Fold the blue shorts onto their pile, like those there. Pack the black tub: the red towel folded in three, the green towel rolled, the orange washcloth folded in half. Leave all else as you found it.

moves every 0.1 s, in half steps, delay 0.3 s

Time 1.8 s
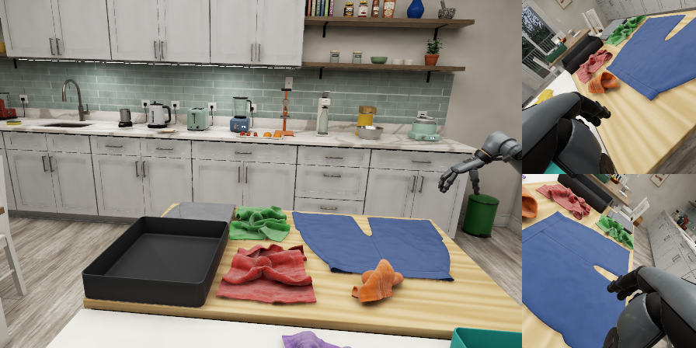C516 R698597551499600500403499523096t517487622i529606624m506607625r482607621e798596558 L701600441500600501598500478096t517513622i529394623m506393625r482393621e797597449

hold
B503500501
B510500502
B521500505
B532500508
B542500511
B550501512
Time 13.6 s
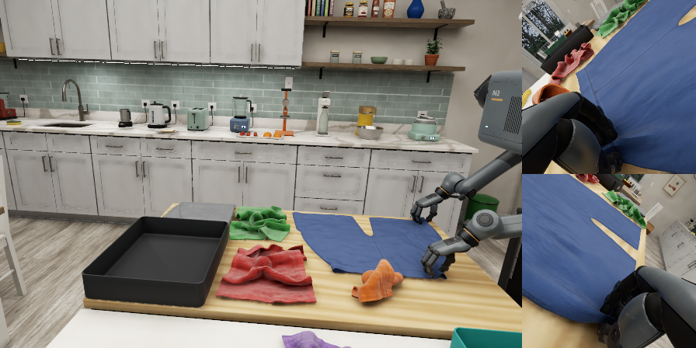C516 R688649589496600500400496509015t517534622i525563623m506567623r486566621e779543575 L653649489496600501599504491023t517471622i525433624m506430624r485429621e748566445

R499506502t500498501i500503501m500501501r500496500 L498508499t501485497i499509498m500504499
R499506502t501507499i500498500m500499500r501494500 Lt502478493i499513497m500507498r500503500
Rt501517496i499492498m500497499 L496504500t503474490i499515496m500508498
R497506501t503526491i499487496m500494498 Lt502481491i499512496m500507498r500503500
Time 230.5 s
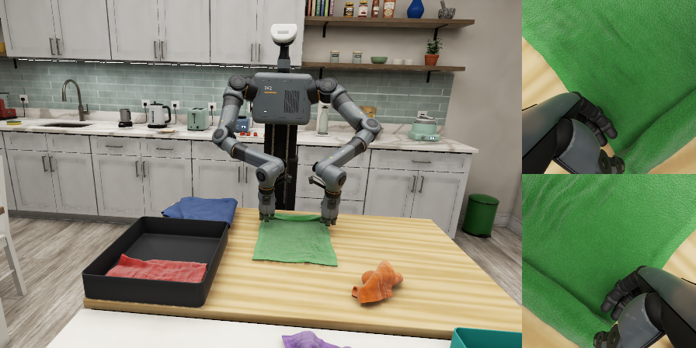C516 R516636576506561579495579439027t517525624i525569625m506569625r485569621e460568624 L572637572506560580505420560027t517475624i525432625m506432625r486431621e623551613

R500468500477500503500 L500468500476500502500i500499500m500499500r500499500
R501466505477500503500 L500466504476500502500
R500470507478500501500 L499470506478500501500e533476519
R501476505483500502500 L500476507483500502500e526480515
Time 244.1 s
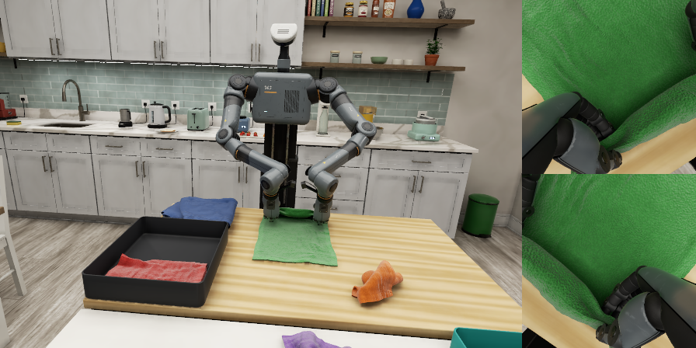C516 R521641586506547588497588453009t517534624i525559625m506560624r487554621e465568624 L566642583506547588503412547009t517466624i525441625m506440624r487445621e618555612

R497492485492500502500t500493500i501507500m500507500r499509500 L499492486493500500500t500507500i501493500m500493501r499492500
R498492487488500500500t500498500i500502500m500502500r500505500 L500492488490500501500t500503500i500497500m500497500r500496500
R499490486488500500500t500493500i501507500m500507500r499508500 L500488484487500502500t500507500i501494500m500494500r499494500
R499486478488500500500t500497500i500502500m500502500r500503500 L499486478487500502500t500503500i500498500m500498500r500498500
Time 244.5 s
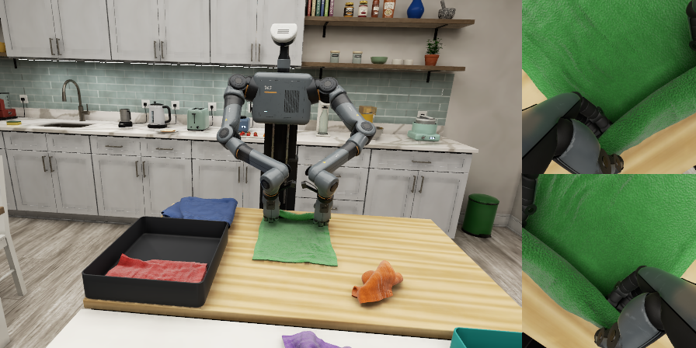C516 R521639582506549587496587451020t517529624i525565625m506565625r486564621e466567622 L566641578506549587503413549021t517472624i525434625m506434625r486434621e617554611

R498482468487500502500t500494500i501506500m500506500r499506500 L497482470487500499500t500505500i500496500m500495500r500495500
R497482466486500501500t500498500i500502500m500502500r500502500 L496480467486500501500m500497500r500497500e508484491
R498482471484500500500t500495500i500504500m500504500r500504500 L497482470485500503500t500504500i500496500m500496500r500496500
R499484478483500502500t500497500 L499484478483500502500
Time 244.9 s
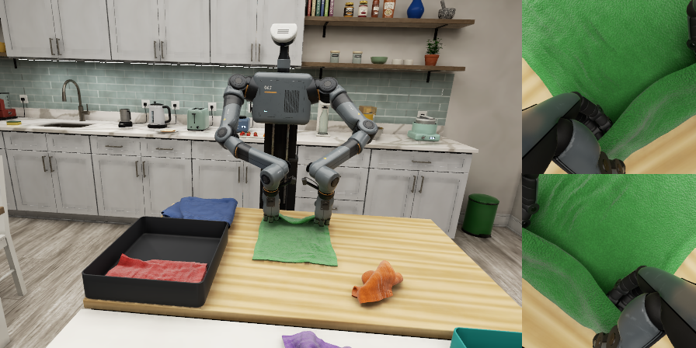C516 R520637577505557582496582443031t517523624i526571625m506571625r485571621e464566621 L566638574506557582504418557032t517477624i526429625m506429625r485429621e619553611

R498484487481502501500t500496500i500504500m500504500r500503500 L500484488481500501500t500503500i500497500m500497500r500497500
R500482496478500501500r500502500 L500482496478500501500t500503500i500497500m500497500r500497500
R500480500476500502500t500497500i500503500m500503500r500503500e464504514 L500480500476500502500t500503500
R501476503476500502500t500497500i500503500m500503500r500503500 L500476504474500501500t500503500i500497500m500497500r500497500
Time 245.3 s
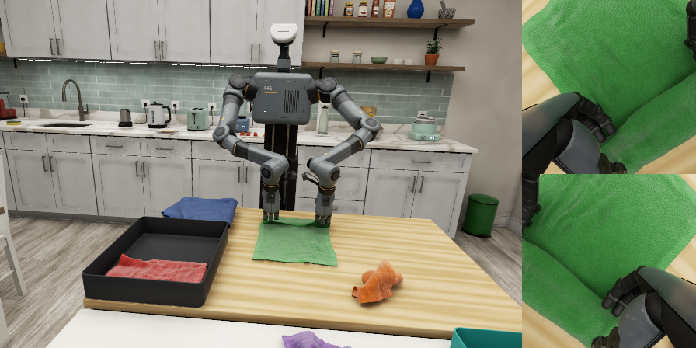C516 R520633571506567574495574433040t517519624i526575625m506575625r485575621e460566622 L565635568506567574505426567040t517481624i526425625m506425625r485425621e622550611

R499474506473500503500i500502500 L500472507471500502500i500498500
R501472510471500502500t500498500i500502500m500502500r500502500 L501472510471500502500t500502500i500498500m500498500r500498500
R501472514473500503500 L501474514473502503500
R501476514476500502500t500498500r500502500 L499476513477502503500t500502500i500499500m500499500r500499500
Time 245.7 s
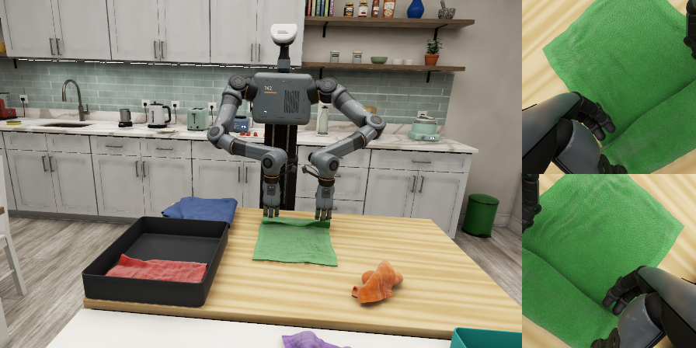C516 R520629571504580560494560420047t516516624i526578625m506579625r485578621e453567625 L565630568505581559505441580047t516484624i526422625m506422625r485421621e630547617

R501482510483500502500i500501500r500501500 L498482511483500502500
R501488505488500500500 L500490507488500500500
L501496503495500501500
hold
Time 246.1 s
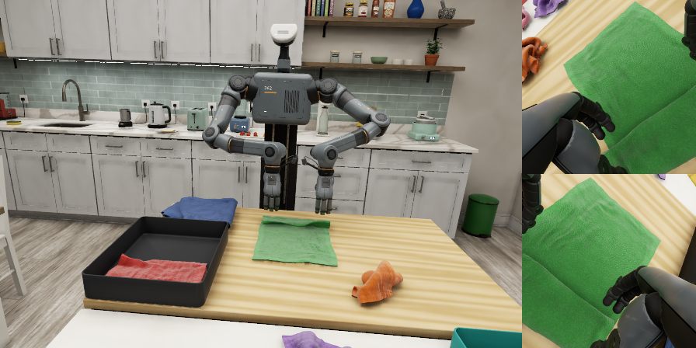C516 R520624573503590544493545411050t516514624i527579625m506580625r484580621e447568630 L565625570504590544507456589049t516486624i527421625m506420625r484420621e636545623

hold
hold
R498508499t501499500i500502500m500502500r500502500 L501510498t500502500i500498500m500498500r500498500
R498518496t501498500m500503500r500503500 L500520496i500497500r500497500
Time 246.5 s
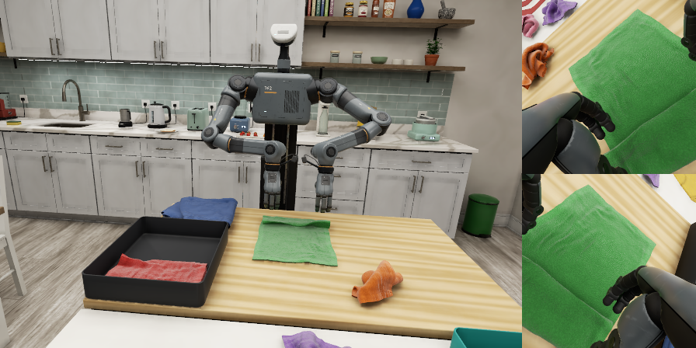C516 R520623574503591542493542410050t516513624i527580625m506580625r484580621e447568631 L565625570503591542507458591050t516487624i527421625m506420625r484420621e637545624

R499528495t500496500i500504500m500504500r500504500 L499528495t500504500i500496500m500496500r500496500
R499534495t500498500i500502500m500502500r500502500 L499532495t500502500i500498500m500498500r500498500
R499536497497500501500t500495500i500504500m500504500r500504500 L499536497498500499500t501504500i500496500m500495500r500496500
R502534501t500497500i500502500m500502500r500502500 L500536500t501502500i500498500m500498500r500498500
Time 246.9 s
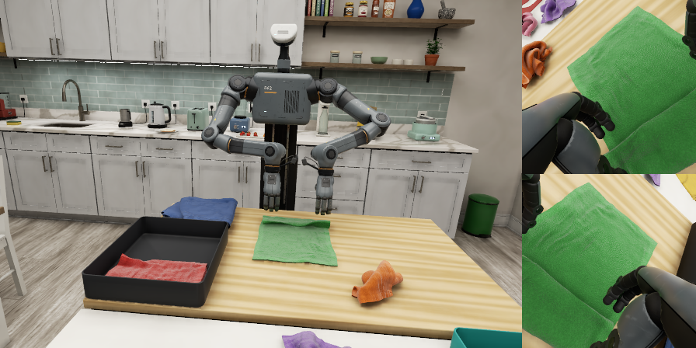C516 R520627573503590542493543410054t517512624i527582625m506582625r484583621e447569631 L565628570503591542507458590054t516489624i527418625m506418625r484417621e636547624

R501532505496500500500t500496500i500504500m500504500r500504500 L500534504497500501500t500504500i500496500m500496500r500496500
R499532509r500502500 L500532507496500500500
R500534512496500500500 L501534510496500500500t500502500
R500534512496500500500 L502534513495500501500e498510511
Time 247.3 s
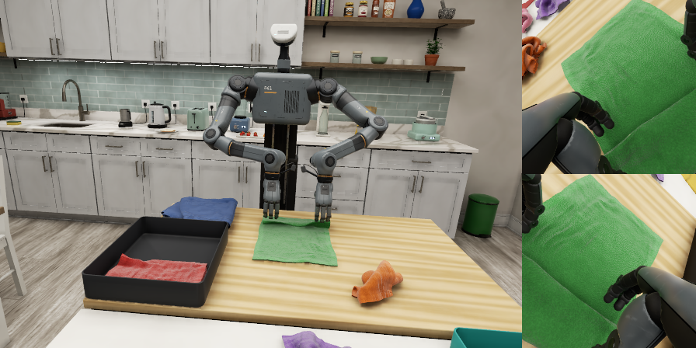C516 R520634573503591541493541409062t517508624i527586625m506586625r484586621e449570632 L565636569503591541507459591061t517492624i527414625m506414625r484414621e634550624

R499530513496500500500 L502530513
R501522514 L500522516497500501500
R500512523 L500512523
R502504532e488502512 L502504532
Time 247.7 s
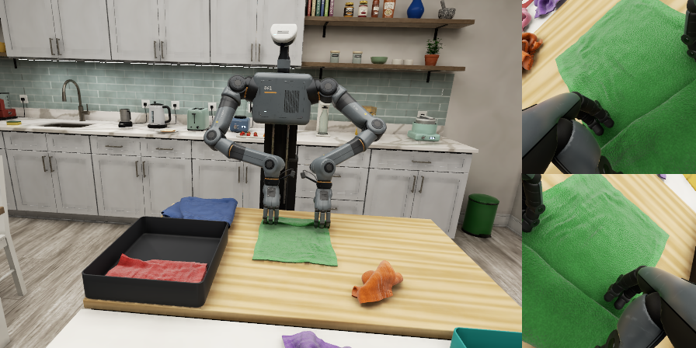C516 R520641575503592538493538408065t517506624i527588625m506588625r484587621e449572635 L566643572503592538507462592065t517494624i527413625m506412625r484412621e633553626

R503498539 L503498539
R504496541 L503496543
R504496541 L502496540
R503496539 L503498539
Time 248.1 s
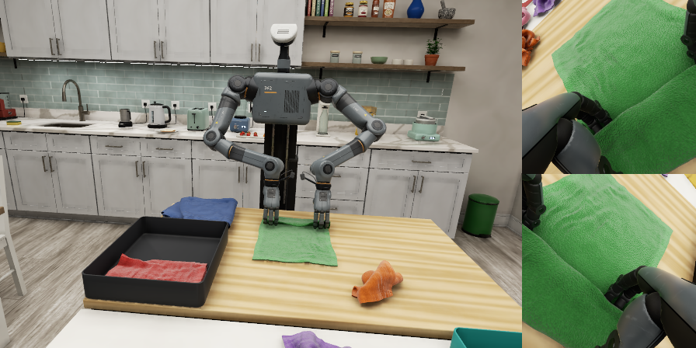C516 R520643581503593538493538408065t517506624i527588625m506588625r484587621e447573638 L566645578503593538507462592065t517494624i527412625m506412625r484412621e635553630

R503498539 L504500537
R502500536 L502500536
R502502536 L502500536
R503500534 L503500534
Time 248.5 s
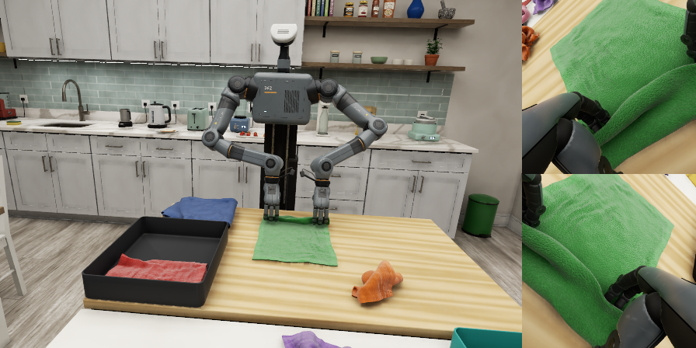C516 R521642589503593537493538408065t517506624i527588625m506588625r484587621e445574643 L566644586503593538507462592065t517494624i527412625m506412625r484412621e638553635

R502500532 L502500532
R501498526 L502500529e508494510
R501500522 L501500522
R501500514 L502500513
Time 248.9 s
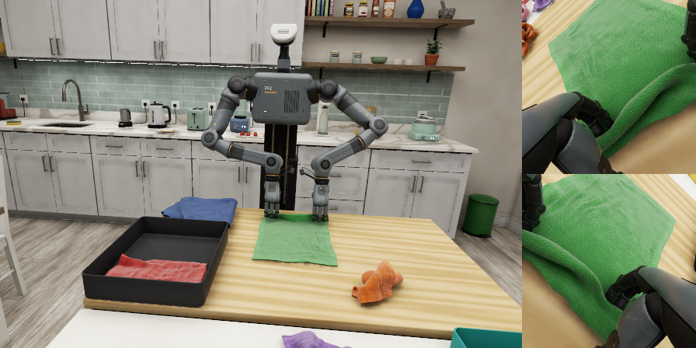C516 R522642597503593538493538408065t517506624i527588625m506588625r484587621e443575647 L567644593503593538507462592065t517494624i527412625m506412625r484412621e640552639

R500500507 L500500507
hold
hold
hold
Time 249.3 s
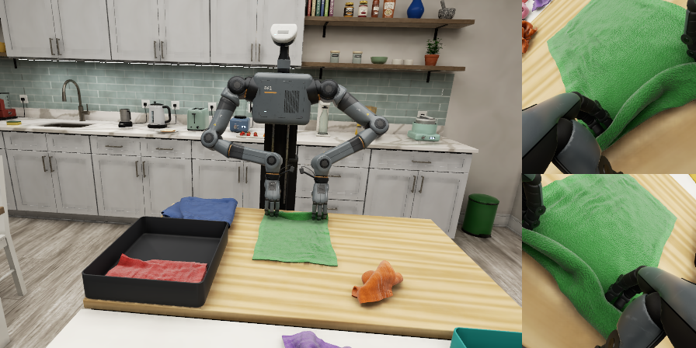C516 R522642600503593538493538408065t517506624i527588625m506588625r484587621e443575649 L567644597503593538507462592065t517494624i527412625m506412625r484412621e641551640

R499494486 L497496485
R499488474499500502500e503492479 L497488473498500499500
R499470474495500501500 L496470475493500500500
R500456484487500502500 L497454485487500502500
R501450498476500502500 L498448499478500501500
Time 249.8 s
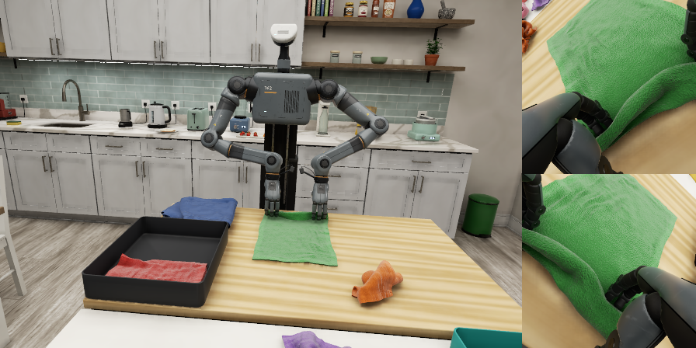C516 R522641598503593538493538408065t517506624i527588625m506588625r484587621e443575647 L567643595503593537507462592065t517494624i527412625m506412625r484412621e641551638

R500452512468500502500t500498500i500501500m500501500r500502500 L500452512471500502500t500502500i500499500m500499500r500499500
R502468520468500502500 L501468522468500502500
R503484523471500502500t500497500i500502500m500503500r500503500 L502484524468500502500t500503500i500497500m500497500r500498500
R501494522471500502500i500502500 L500494523468502502500i500498500r500498500
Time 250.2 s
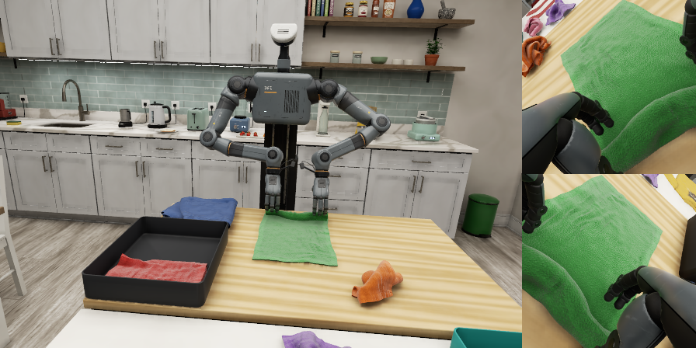C516 R522633595501597526493526404065t517506624i527588625m506588625r484587621e440574648 L567634592502596526507474596065t517494624i527412625m506412625r484412621e644548643

R502496524471498502500t500497500i500503500m500503500r500503500e489500519 L500496523470502503500t500503500i500497500m500497500r500497500
R504496525470498503500e493500517 L501496526470500503500
R504498525468500502500t500497500i500503500m500503500r500503500e496504519 L500498528470500503500t500503500i500497500m500497500r500497500
R503502527469500501500 L498500527470500503500
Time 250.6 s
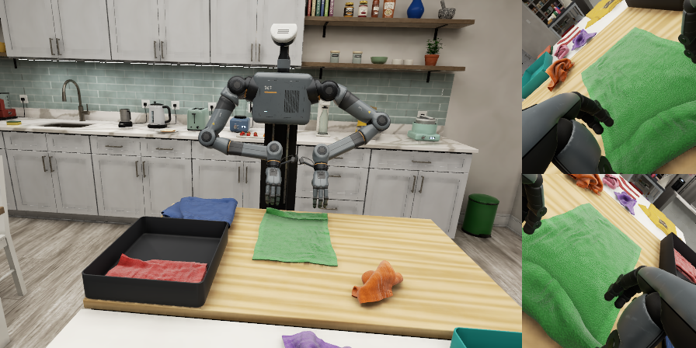C516 R522629599500600504492504400071t517503624i527590625m506590625r484590621e438574653 L567630596501600503508497600071t517497624i528410625m506409625r484410621e646548653

R501504526471500502500t500497500i500503500m500503500r500503500 L498502527468500502500t500503500i500497500m500497500r500497500e498508531
R504506525471500502500 L500504528468500502500
R505510526470500503500t500498500i500502500m500502500r500502500 L499506525470502503500t500502500i500498500m500498500r500497500
R505512524471500502500 L499508525473502503500
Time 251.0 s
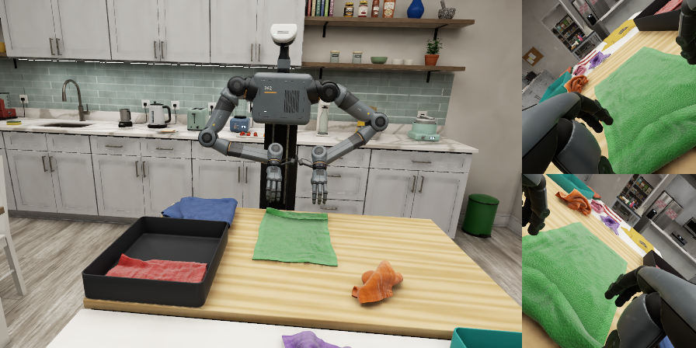C516 R523629604498598481493481402077t517500624i528593625m506593625r483593621e438575658 L567630600499598481507519598077t517500624i528407625m506406625r483407621e646549661

R503512523476500502500t500499500i500502500m500502500r500501500 L500508523476500502500t500502500i500498500m500498500
R503510518481500501500i500501500r500501500 L499508518481500501500i500499500
R502508513488500500500 L498508511487500502500
R500504504494500499500 L500504504493500500500
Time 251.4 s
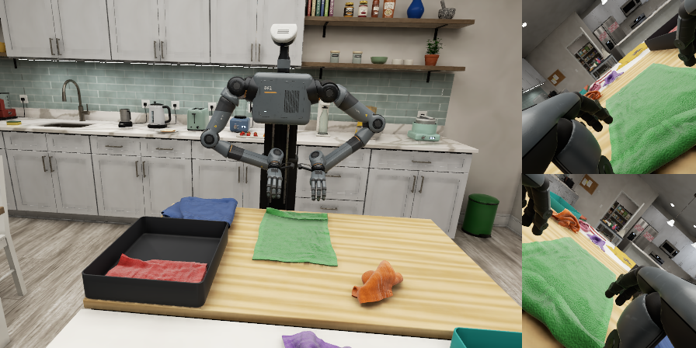C516 R523630608497593462493462408081t516498624i528595625m506595625r483596621e439576660 L567631605497593463507537593081t516502624i528405625m506404625r483404621e645551665

R500502500
hold
R500500500
Lt501499500
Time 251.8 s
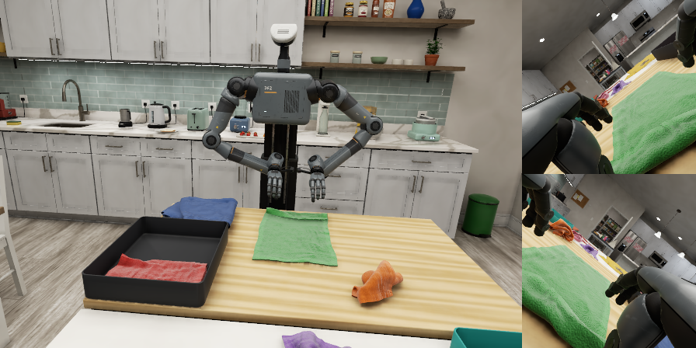C516 R524632610497588453493453412083t516497624i528596625m506597625r483596621e441577662 L567632607497588453506547588084t516504624i528404625m506403625r483404621e644553667

Lt517491502i501492498m500497500r500499500
Lt546465495i503476491m500486499r499490498
Lt557438478i504466482m500466494r498478494
Lt537421459i504468479m500457485r497467488
Lt499426456i502479484m500466482r496463478
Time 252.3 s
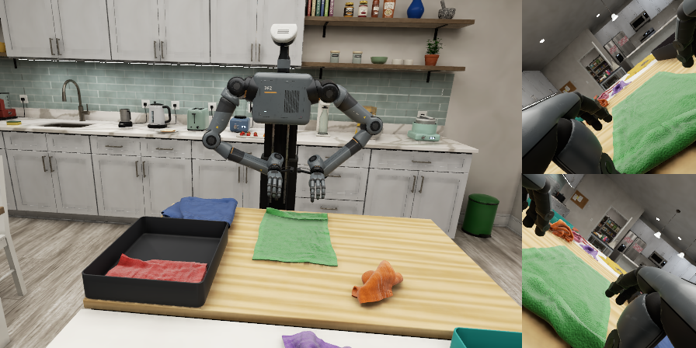C516 R524632610497588453493453412083t516497624i528596625m506597625r483596621e441577662 L567632607497588453507547588081t537493625i529394622m506398625r483401621e644553667

Lm500484488
Li501494494m500490491
Lt489493497i500498497m500493494
Rt501500500 Lt494496498m500495495
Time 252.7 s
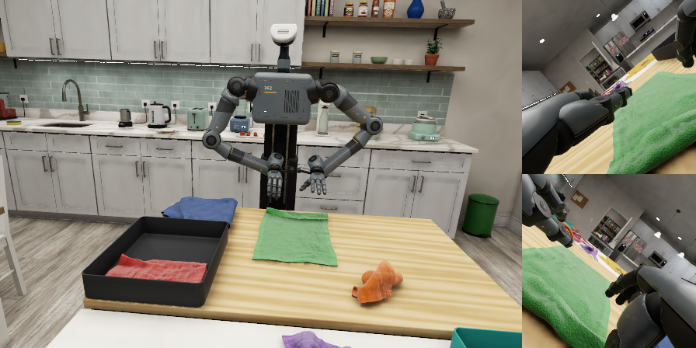C516 R524632610497588453493453412083t516497624i528596625m506597625r483596621e441577662 L567632607497588453506547588031t570405578i533360601m506354608r479359601e644553667

Rt517508502i501508498m500503500r500501500 Li500499498
Rt546534495i502523491m500518499r499510499 Lm500498497r500500499
Rt557562478i504534483m500538491r497526493 Lt500500499m500497497
Rt537579459i504536475m500545481r497533487 Lt501500500
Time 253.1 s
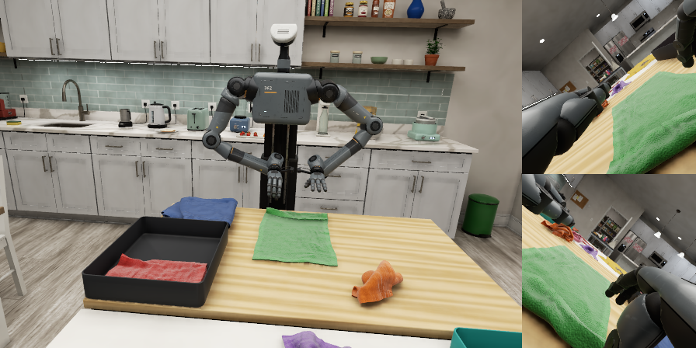C516 R524632610497588453493453412083t517497624i528597625m506597625r483596621e441577662 L567632607497588453507547588028t559397574i533359598m506348603r478356598e644553667

Rt499574456m500534480r497534480 Lt499500500
Rm500516488r498517488 Lm500499498
Rt483521488i501504495m500508492r499510491 Lm500500499
Rt489507497r499506494 Lm500501500
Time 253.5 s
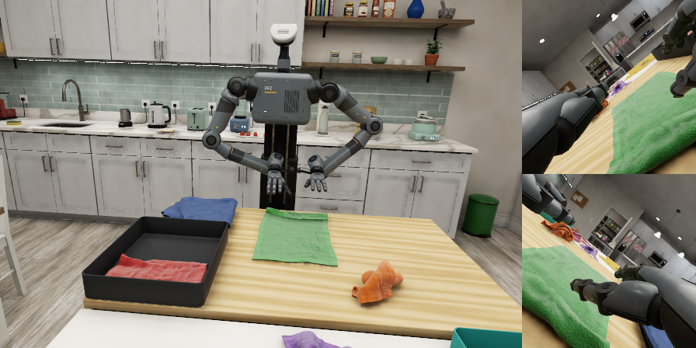C516 R524632610497588453493453412045t579580587i533639601m506645609r479632608e441577662 L567632607497588453507547588029t559397574i533358596m506346601r478356597e644553667

Rt494504498i500501499
Lt510507504i499504505m500502503r500500501
Rr500501498 Lt523532520i498512513m500512512r501505506
Rt501500500r500501498 Lt515561538i497527522m500529520r501512512
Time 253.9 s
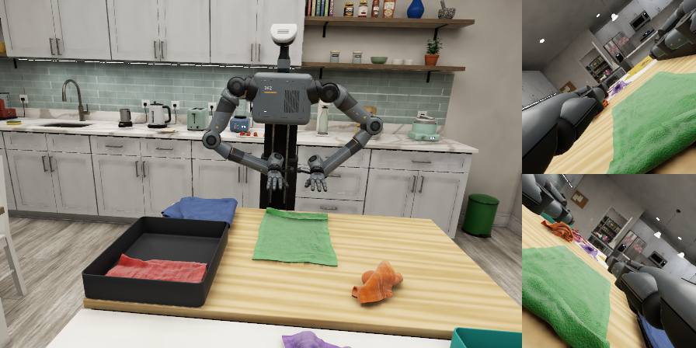C516 R524632610497588453493453412029t560602575i533643596m506653601r478644597e441577662 L567632607497588453507547588028t558397574i533358596m506347601r478356597e644553667

Lt482584545i497527519m500532517r503527519
Rr500501498 Lt443586530m500532511r502524515
Lt448557513i499513506r502522511
Lt465530499r501513505
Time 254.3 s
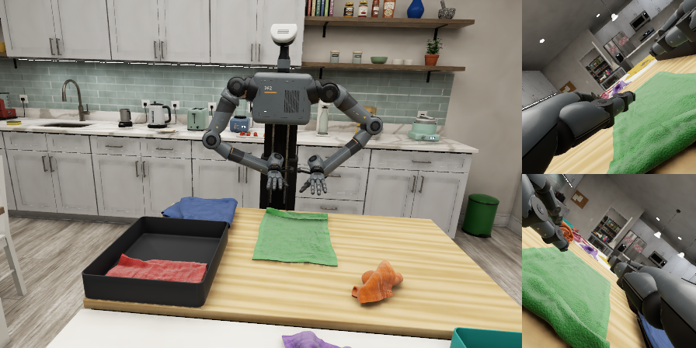C516 R524632610497588453493453412029t560602574i533643596m506653601r478643599e441577662 L567632607497588453507547588059t574453611i530381617m506374620r480370610e644553667

Rt499500500 Lt485512497
Rt498501500
Rr500501498
Rt506496503i500497504m500499502
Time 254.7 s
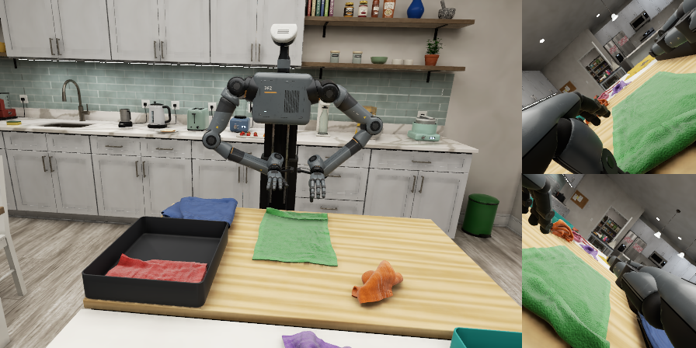C516 R524632610497588453493453412029t560603574i533643596m506653601r478642600e441577662 L567632607497588453507547588096t520511623i529394623m506392625r482392620e644553667

Rt521474517i499489512m500490510r500497503
Rt517444535i497474522m500474519r501490508
Rt489419545i497472521m500467519r502477515
Rt444410533m500469512r503474514
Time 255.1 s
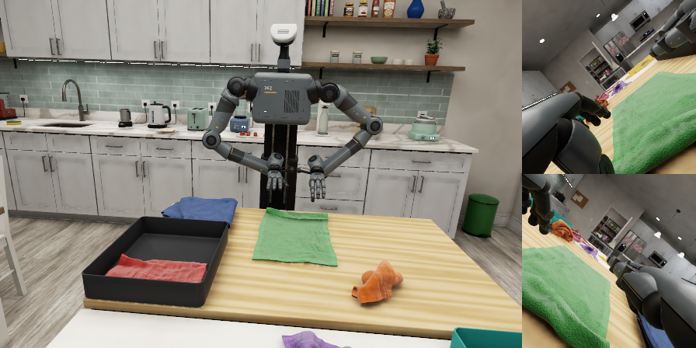C516 R524632610497588453493453412030t562601575i533641598m506653602r479640602e441577662 L567632607497588453507547588096t517513622i529394623m506392625r482393621e644553667

Rt447439516i498486507m500481506r502480508
Rt461468501m500488502
Rt485486496r500496501
Rt492493498
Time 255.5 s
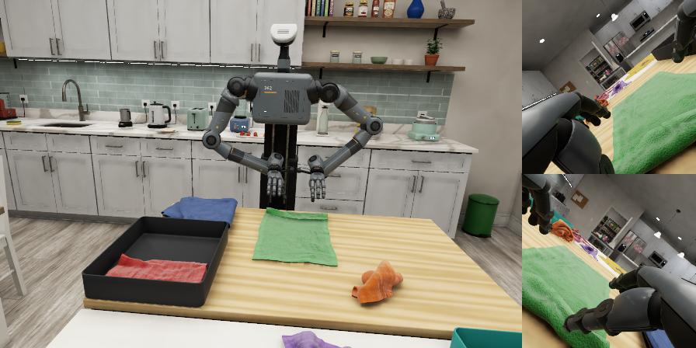C516 R524632610497588453493453412094t534501625i529609622m506613624r482611620e441577662 L567632607497588453507547588096t517513622i529394623m506392625r482393621e644553667

hold
hold
R498500499502500501500t499501501i500499501m500498500r500498500 L501500498502500501500t500499501i500501501m500502500r500502500
R498500499504500500500t500504502i500497501m500497500r500497500 L500500496504500500500t500496501i500504501m500505500r500505500
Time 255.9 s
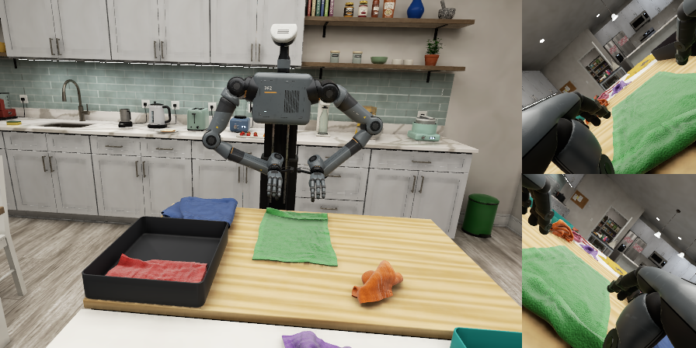C516 R524632610497588453493453412096t518488622i529606623m506607625r482608621e441577662 L567632607497588453507547588096t517513622i529394623m506392625r482393621e644553667

R498500496507500500500t500506502i500499500m500499500r500496500 L501498494507500500500
R498500496507500500500t500501500i499495501m500498500r500499500 L501498494507500500500t500495502i499505501m500502500
R498500496507500500500t500504501m500495500r500496500e496496491 L501500494507500500500t500497501i500502501r500504500
R498500496509500501500t500504500i499494500r500496500 L501502491507500500500t500495501i500504501m500501500r501506500
R498500496509500501500m500495500r500496500 L501502491508500498500t499500500i500503500m500502500r500503500
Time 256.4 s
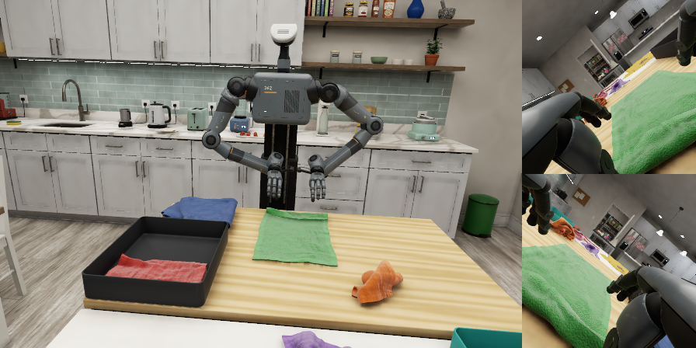C516 R524632610497590456493456410096t517491623i529603624m506605625r482604621e440577662 L567632606497590456506544590096t517510623i529398624m506397625r482398621e644552666

R498502496507500500500i500496500m500495500r500496500 L502502492508500498500t499498500i500504500m500505500r501505500
R499502497507500500500i500496500m500495500r500496500 L501502494507500500500i500503499m500505500r500504500
R499502497507500500500t500504500i499494500m500495500r500496500 L500502493507500500500t500496500i500504500m500507500r501506500
R499504497507500500500t500507500m500495500r500496500 L500504493507500500500t500492500i500504500r500505500
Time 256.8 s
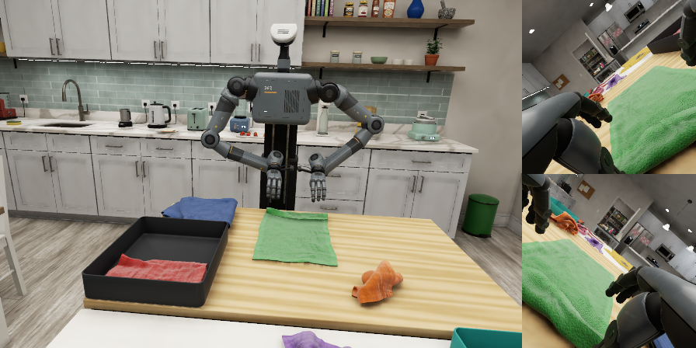C516 R523632609497592462493462408087t517494623i528596625m506599625r483599621e439576660 L567632605497592462507538592089t517506624i528403625m506398625r483402621e645551665

R498504496507500500500t500494499i499495500m500495500r500496500 L501506494507500500500t500491499i500505500m500505500r501506500
R498504496507500500500m500495500r500496500 L501506494507500500500t500493499m500505500
R498504496507500500500i499495500m500495500r500496500 L500504493507500500500t500497500i500504500m500505500r500505500
R499504497507500500500m500495500r500496500 L499506495507500500500t500496500i500505500m500505500
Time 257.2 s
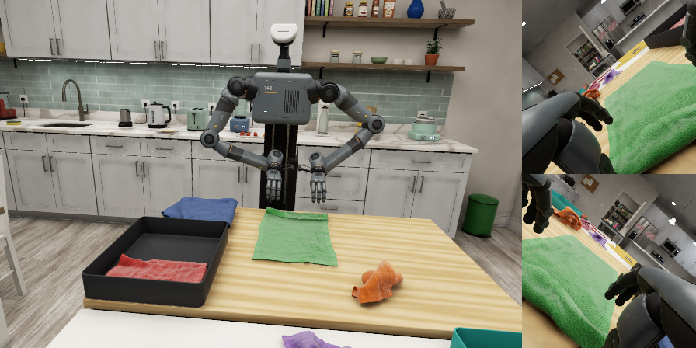C516 R523633609497594467493467406075t517500624i528590625m506592625r483594621e439576660 L567633604497594467507533594077t517499624i528408625m506406625r483409621e645551664

R499504497i499495500m500495500r501493500 L500506496507500500500t500495500m500505500r500505500
R500504496504500500500i500496500m500495500r500495500 L500506496t500496500i500505500m500505500r500504500
R500506496507500500500t500504501i500499500m500499500r501494500 L499508495504500500500t500496500i500505500m500505500r500505500
R500506496507500500500t500511502i500496500m500499500r501493500 L500510493507500500500t500496500i500505500m500505500r500505500
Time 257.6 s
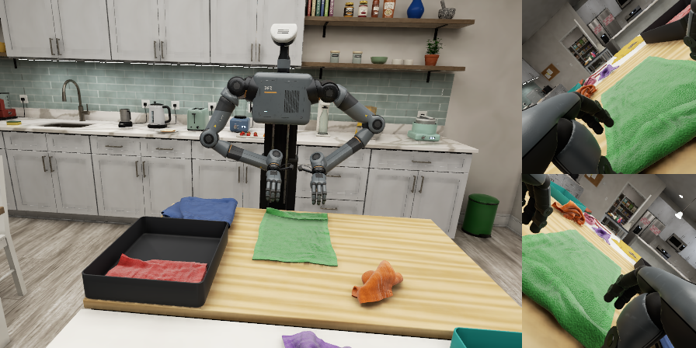C516 R523634608497596472493472404078t517491623i527585625m506586625r484589621e438576660 L567634602498596472507528596064t517493624i527414625m506412625r484415621e645551663

R498508496505500499500t500506500i500495500m500495500r500496500 L501510494507500500500t500496500i500505500m500505500r500505500
R499510497505500499500t500508499r500495500 L500510493505500499500t500496500i500505500m500505500r500505500
R499512497504500500500t500507499i500495500m500495500r500495500 L500510493505500499500t500496500i500505500m500505500r500505500
R500512496504500500500t500510500i500495500m500495500r500495500 L500512496505500499500t500496500i500505500m500505500r500505500
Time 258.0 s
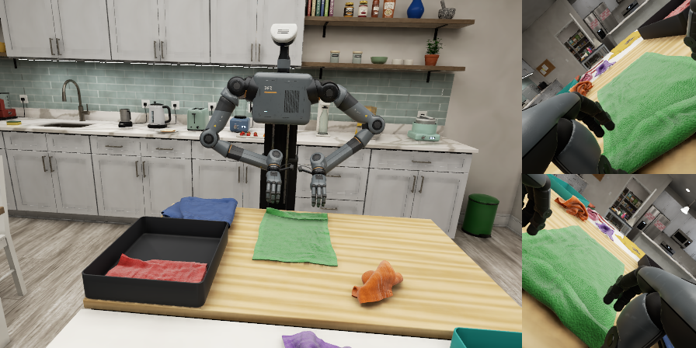C516 R523635608498597476493476403068t517498625i527581625m506583625r484581621e438576660 L567636601498597476507524597053t517488624i527419625m506418625r485421621e644552662

R500512496504500500500t500512500i500495500m500495500r500495500 L500512496504500500500t500496500i500505500m500505500r500504500e496504486
R499510497505500499500t500512500i500495500m500495500r500495500 L499512495504500500500t500496500i500505500m500505500r500504500
R499508497504500500500t500511500i500495500m500495500r500495500 L499510495504500500500t500496500i500505500m500505500r500503500
R499508497503500499500i500499500m500498500r500496500 L499508497t500496500m500504500
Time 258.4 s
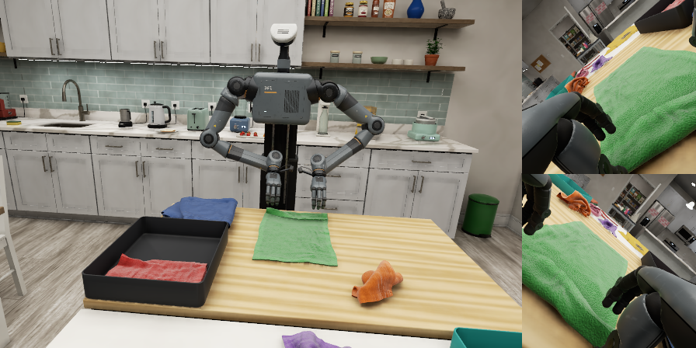C516 R522638607498598480493480402051t517508624i526574625m506576625r485575621e439576659 L567639600499598480507520598042t517483624i526425625m506424625r485427621e644553660

R499506497503500499500t500505499i500496499m500497499 L501506498t500495500
Rt499501500i500499500m500498500 Lt500497500i500502500
R500500500t500501500i500501500m500499500 Lt500492498i500505499m500503499
Rt500508499i500498500m500498500 L498500499501500498500t500499500i500499500m500501500
